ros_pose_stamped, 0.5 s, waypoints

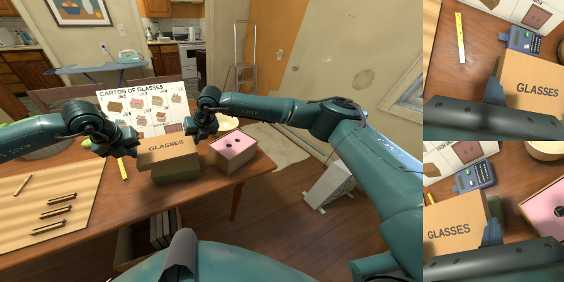R 541 -23 917, 31 23 -92, 16 -97 -18, 0. L 503 196 918, 37 -12 -92, 17 -97 19, 0. Base. Head -9 40. Camera 113 -14 1273, 76 -12 -64, -16 -99 0
right_pose: {position: {x: 0.5413, y: -0.0228, z: 0.9174}, orientation: {x: -0.979, y: -0.065, z: -0.165, w: 0.104}}
right_gripper: {position: 0.0000}
left_pose: {position: {x: 0.5035, y: 0.1956, z: 0.9184}, orientation: {x: 0.976, y: 0.101, z: 0.179, w: 0.078}}
left_gripper: {position: 0.0000}
base: {forward: 0.0000, left: 0.0000, turn_left: 0.000}
head: {pan: -0.164, tilt: 0.697}

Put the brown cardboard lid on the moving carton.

right_pose: {position: {x: 0.5444, y: -0.0425, z: 0.9184}, orientation: {x: -0.975, y: -0.092, z: -0.160, w: 0.122}}
left_pose: {position: {x: 0.4975, y: 0.1601, z: 0.9194}, orientation: {x: 0.972, y: 0.119, z: 0.183, w: 0.082}}
base: {forward: -0.0003, left: -0.0007, turn_left: 0.000}
